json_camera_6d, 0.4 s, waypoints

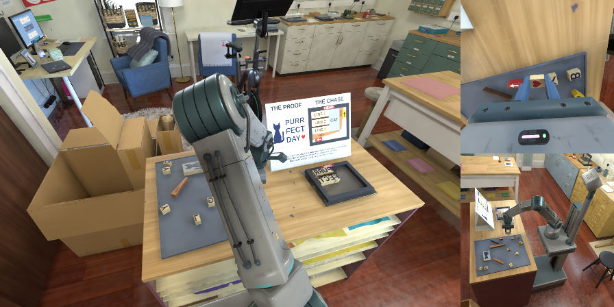R 91 124 821, 0 75 66, 12 65 -75, 29. Base. Camera 719, 0 -75 -67
{"arm": {"position": [0.091, 0.124, 0.821], "rotation": [0.993, -0.080, 0.089, 0.119, 0.654, -0.747], "gripper": 0.029}, "base": [0.000, 0.000, 0.000]}

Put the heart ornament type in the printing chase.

{"arm": {"position": [0.213, 0.116, 0.831], "rotation": [0.981, -0.127, 0.147, 0.194, 0.645, -0.739], "gripper": 0.000}, "base": [0.000, 0.000, 0.000]}
